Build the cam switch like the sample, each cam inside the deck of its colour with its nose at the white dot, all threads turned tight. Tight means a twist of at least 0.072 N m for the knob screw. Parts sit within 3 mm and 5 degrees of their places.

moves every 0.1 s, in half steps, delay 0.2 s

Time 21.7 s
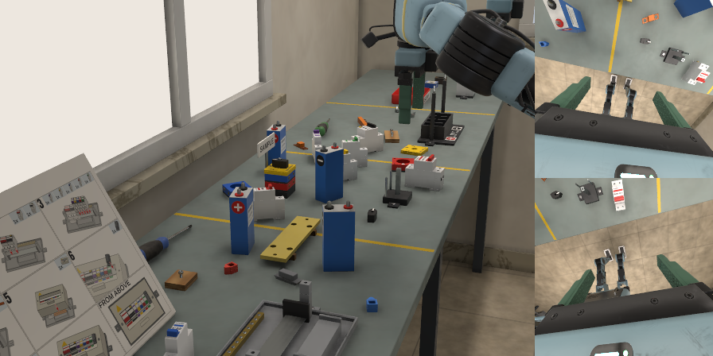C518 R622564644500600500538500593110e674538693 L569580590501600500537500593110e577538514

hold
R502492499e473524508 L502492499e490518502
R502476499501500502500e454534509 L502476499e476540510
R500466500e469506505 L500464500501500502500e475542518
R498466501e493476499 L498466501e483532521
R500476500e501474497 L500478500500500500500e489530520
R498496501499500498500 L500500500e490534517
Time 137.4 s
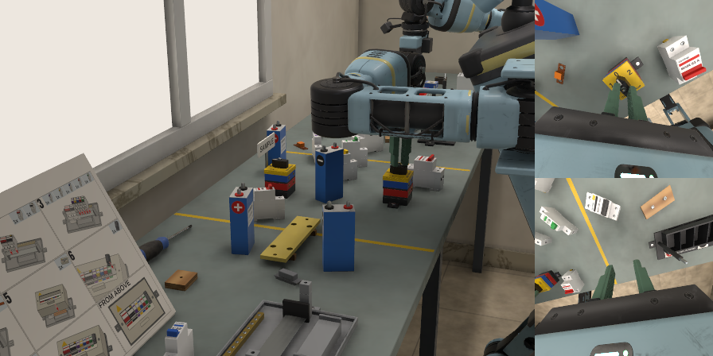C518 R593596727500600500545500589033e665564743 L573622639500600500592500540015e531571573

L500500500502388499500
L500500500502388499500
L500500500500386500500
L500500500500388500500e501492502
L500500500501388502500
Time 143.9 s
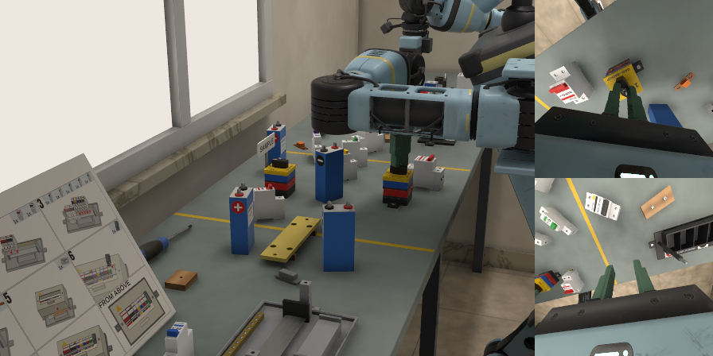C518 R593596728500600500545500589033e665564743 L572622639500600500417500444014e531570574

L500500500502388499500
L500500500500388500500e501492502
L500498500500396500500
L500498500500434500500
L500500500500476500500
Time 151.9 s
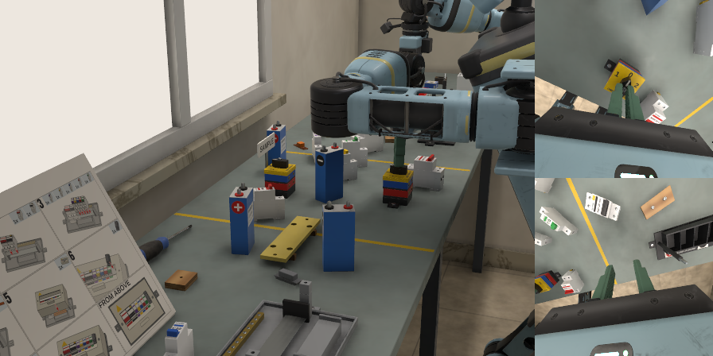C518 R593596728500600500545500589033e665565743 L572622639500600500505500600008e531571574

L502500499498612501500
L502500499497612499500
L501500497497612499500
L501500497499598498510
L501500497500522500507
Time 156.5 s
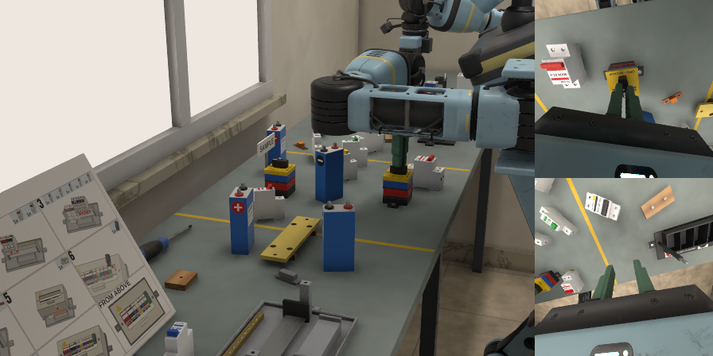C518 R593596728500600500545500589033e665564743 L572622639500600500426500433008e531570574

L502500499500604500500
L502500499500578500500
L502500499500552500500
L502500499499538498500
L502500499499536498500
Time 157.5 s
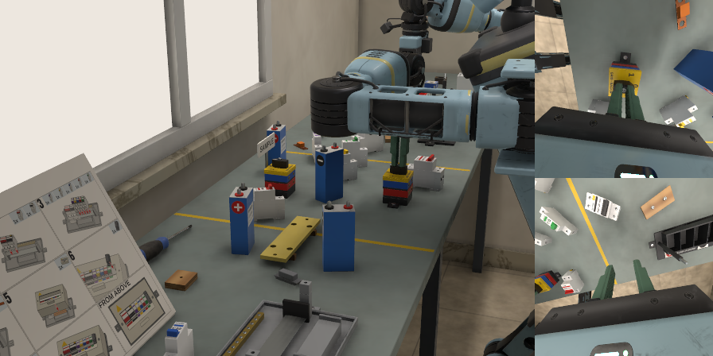C518 R593596728500600500545500589033e665564743 L572622639500600500412500548008e531571573

L502500499497604499500
L502498499498578501500
L502498499500552500500
L502498499499538498500
L502498499499536498500
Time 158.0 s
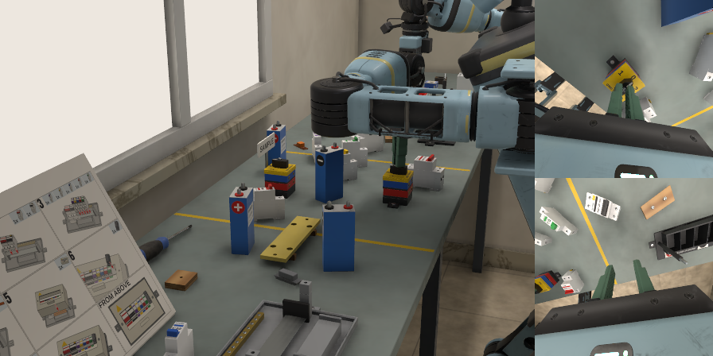C518 R593596728500600500545500589033e665564743 L572622639500600500480500598008e531571574

L502498499500536500500
L504498498500536500500
L504498498498536501500
L500500500500500500500
hold
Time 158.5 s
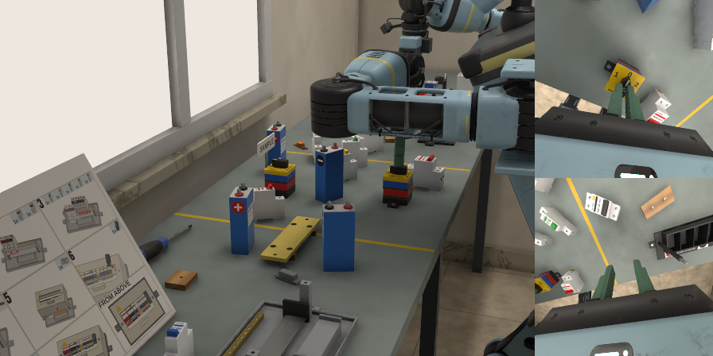C518 R593596728500600500545500589033e665564743 L572622639500600500515500599008e531571573

hold
hold
hold
L500500500500506500500
L500500500500540500500
L500500500500576500500
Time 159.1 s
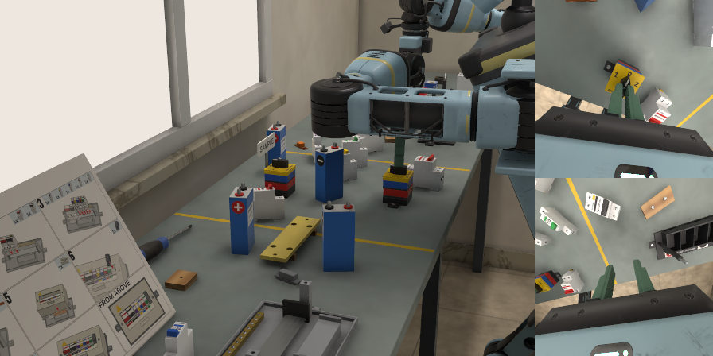C518 R593596728500600500545500589033e665564743 L572622639500600500515500599008e531572573

L500500500498594501500
L500500500498596501500
L500500500498596501500
L500500500500598500500
L500500500500598500500
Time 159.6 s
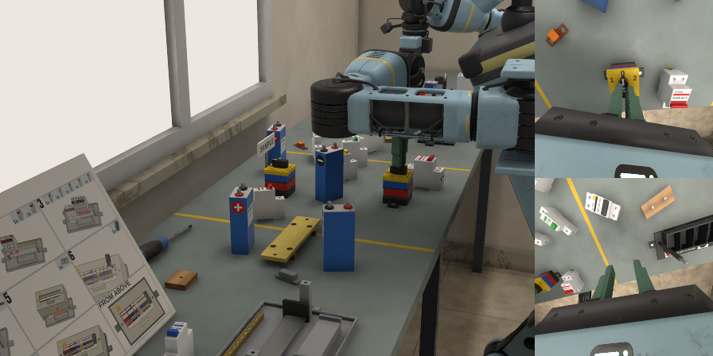C518 R593596728500600500545500589033e665564743 L572622639500600500564500577008e531572573

L500500500498590501500
L499500498498558501500
hold
hold
hold
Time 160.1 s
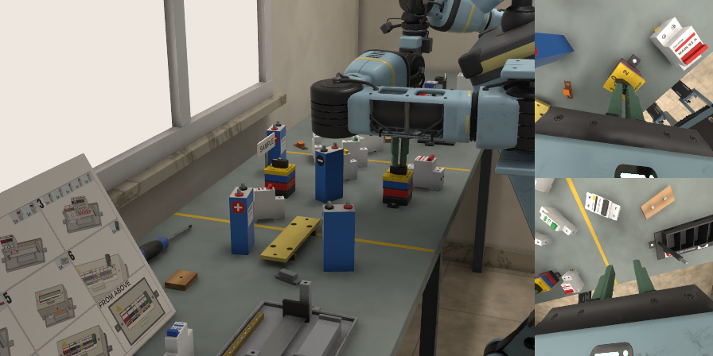C518 R593596728500600500545500589033e665564743 L572622639500600500600500503008e531572573

L500500500500500500510
L500500500500500500507
hold
hold
L499486498
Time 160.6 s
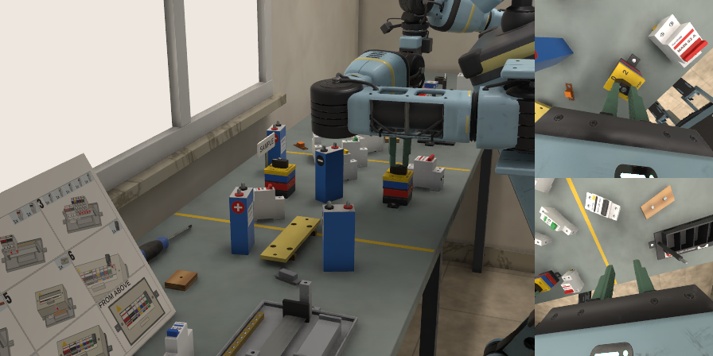C518 R593596728500600500545500589033e665564743 L572622639500600500600500499014e531572573

L498460494
L493438483
L486428471
L478426459
L474430450
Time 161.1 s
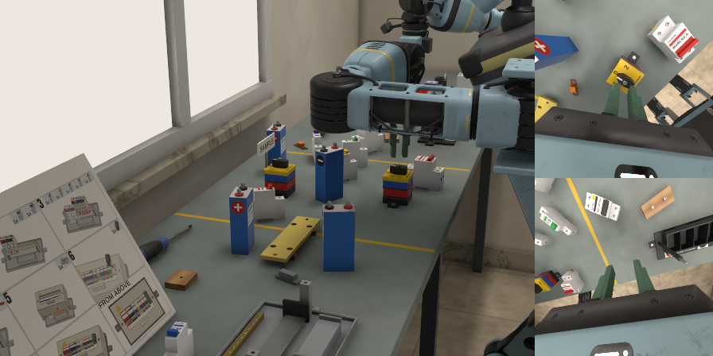C518 R593596728500600500545500589033e665564743 L572614637500600500600500499015e530568572

L473434446e490456441
L471434443e495438433
L475442452e497448438
L482458464e499472457
L489474479e500484476
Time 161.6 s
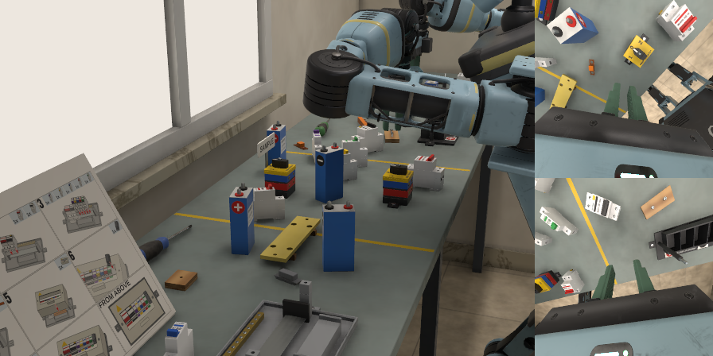C518 R593596728500600500545500589033e665564743 L565597626500600501600500499015e528555557

L494490492e501494491
hold
hold
hold
hold
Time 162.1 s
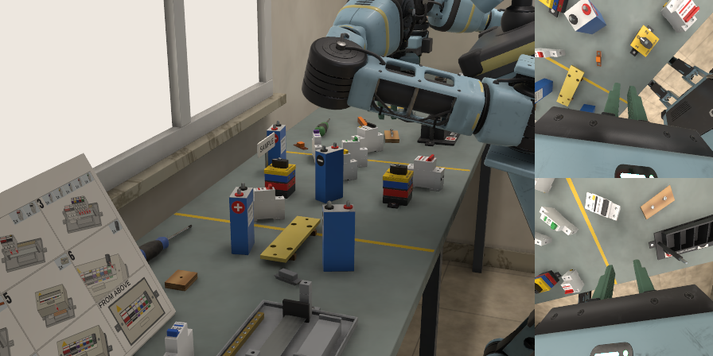C518 R593596728500600500545500589033e665564743 L562589619500600500600500499015e528551551

hold
hold
hold
hold
hold
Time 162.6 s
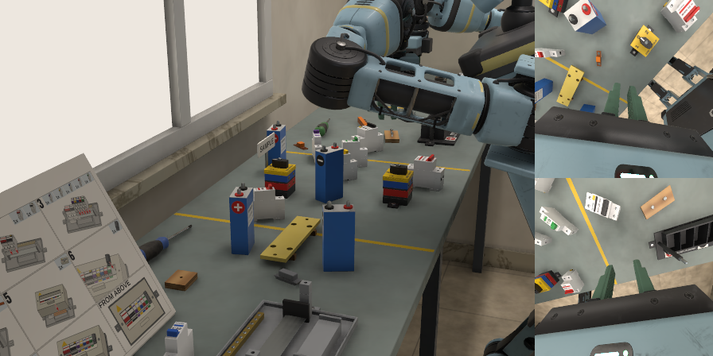C518 R593596728500600500545500589033e665564743 L562589619500600500600500499015e528551551

hold
hold
hold
hold
hold
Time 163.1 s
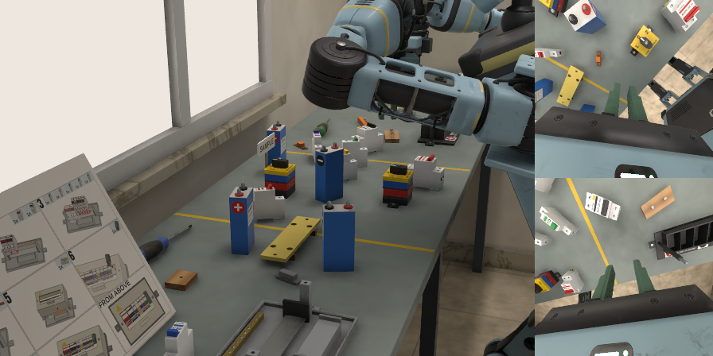C518 R593596728500600500545500589033e665564743 L562589619500600500600500499015e528551551

done
